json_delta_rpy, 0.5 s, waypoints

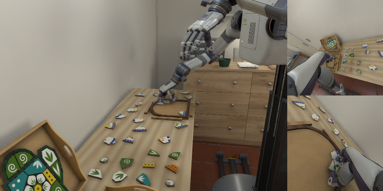R 491 -228 813, 0 0 -100, 100 7 0, 22, tips 17 21 107, 17 71 108, 7 45 62, -10 42 56, -22 42 51. L 459 337 1203, 0 0 -100, -92 -39 0, 96, tips 15 12 123, 21 -106 124, 4 -106 125, -13 -107 122, -28 -104 102. Base. Camera 668 1122 1338, -3 -94 -33, -100 4 -3

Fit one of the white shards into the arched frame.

{"right": {"position": {"x": -0.1, "y": 0.0, "z": -0.1}, "grip": 0.27, "thumb": {"thumb_x": 0.0, "thumb_y": -2.6, "thumb_z": 0.0}, "index": {"index_x": 0.1, "index_y": 2.5, "index_z": 0.0}, "middle": {"middle_x": 0.0, "middle_y": 0.0, "middle_z": -0.1}, "ring": {"ring_x": 0.0, "ring_y": -0.4, "ring_z": -0.5}, "little": {"little_x": 0.4, "little_y": 0.0, "little_z": -0.2}}, "left": {"position": {"x": 0.2, "y": -0.1, "z": 0.1}}}
